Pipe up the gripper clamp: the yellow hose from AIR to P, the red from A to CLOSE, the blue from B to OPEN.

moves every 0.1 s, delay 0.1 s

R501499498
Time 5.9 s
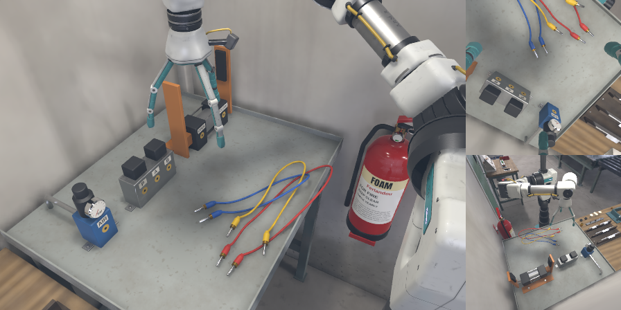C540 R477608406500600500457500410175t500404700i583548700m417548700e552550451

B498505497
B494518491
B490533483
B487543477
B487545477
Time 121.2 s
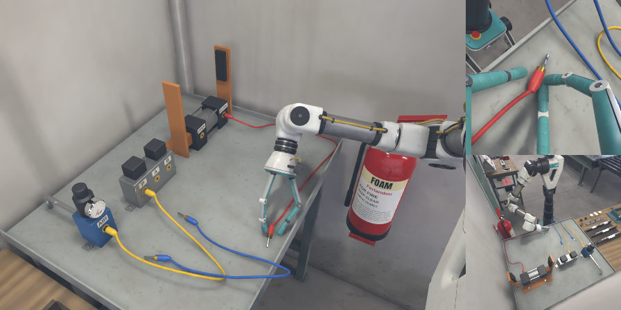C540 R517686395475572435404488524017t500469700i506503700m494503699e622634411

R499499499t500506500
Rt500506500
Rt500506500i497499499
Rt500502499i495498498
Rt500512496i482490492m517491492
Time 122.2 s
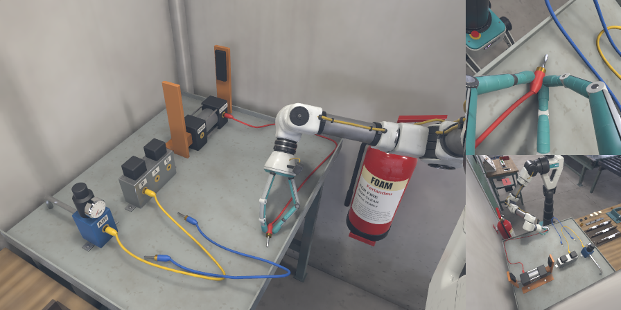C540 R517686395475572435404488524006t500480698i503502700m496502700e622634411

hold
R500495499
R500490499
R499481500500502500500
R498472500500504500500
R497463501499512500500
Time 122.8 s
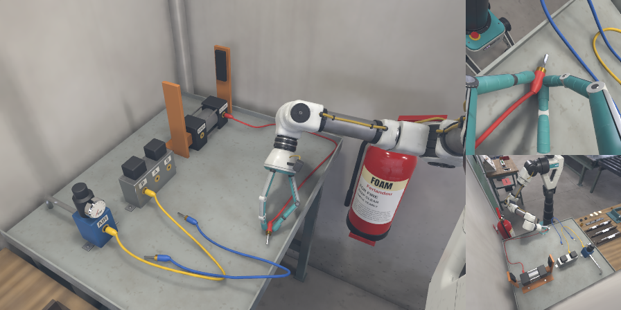C540 R516682395474572436404488525006t500480698i503502700m496502700e623633412

R494458502499520501500e523494495
R487459505498528501500
R479463508498533501500
R470472512498536501500
R464481515498537502500
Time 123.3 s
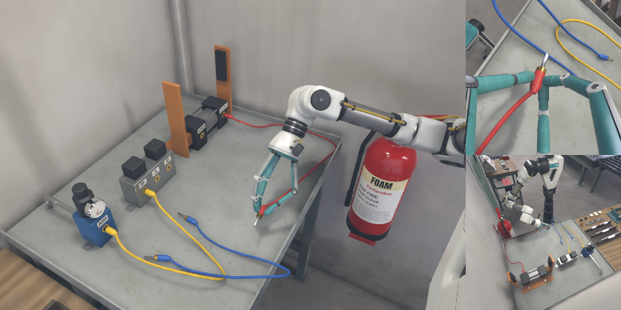C540 R509667399453571448419489558006t500480698i503502700m496502700e630632409

R460488516498537502500
R459493517498537503500e488530469
R457496517499538503500
R457498516499538503500
R456500516500538503500
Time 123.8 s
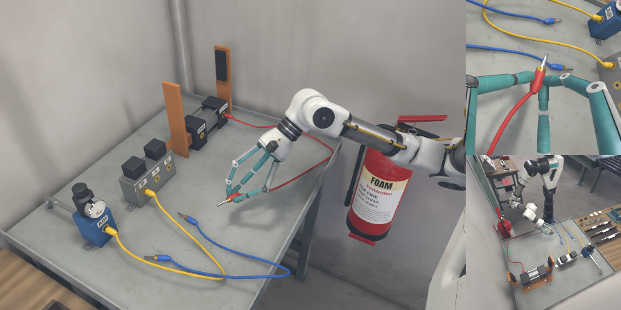C540 R493665407433569473453489588006t500480698i503502700m496502700e626641401

R456502516500538503500
R455505516500538503500
R456509515500538503500
R456513515501538503500
R458518514501538502500
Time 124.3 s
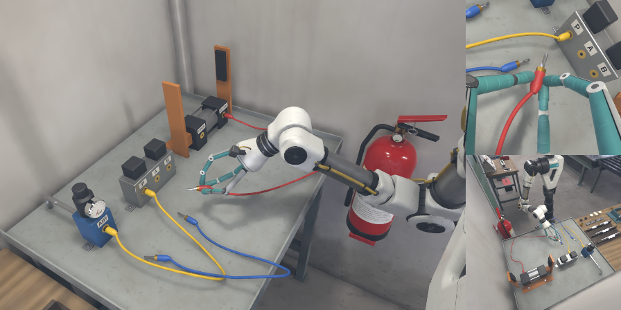C540 R475667416425566509503490599006t500480698i503502700m496503700e609655382

R460520513502537502500
R462521512502535501500m537478477
R466519510502528501500
R470514510502521501500
R477509508502513501500
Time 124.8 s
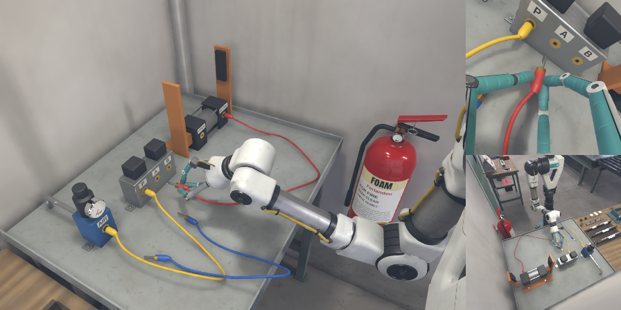C540 R459675425437564544549490586006t500480698i503502700m496503700e580661355

R484505507501507500500
R491501504
hold
hold
hold
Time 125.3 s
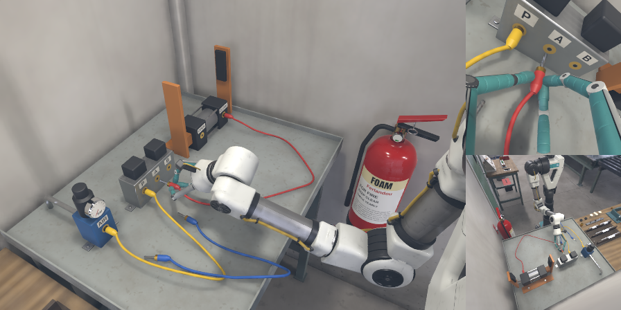C540 R455676427439564548554489583006t500480698i503502700m496503700e575660353

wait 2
R498499500500501500500
R496499501500503499500e494498503
R494499502e490498503
R494498502500503499500e489497503
R494499502
